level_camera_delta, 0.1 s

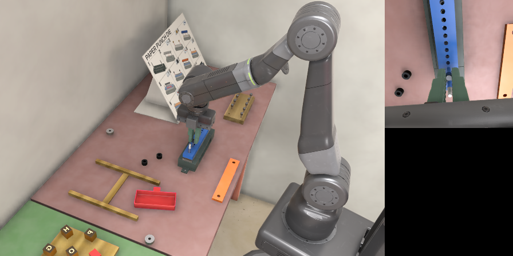R 63 810 898, 0 100 0, 93 0 -37, 8. Base. Camera 908, 5 65 76, 100 -7 0

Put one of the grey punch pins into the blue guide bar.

R500506501500500500492 B500500500
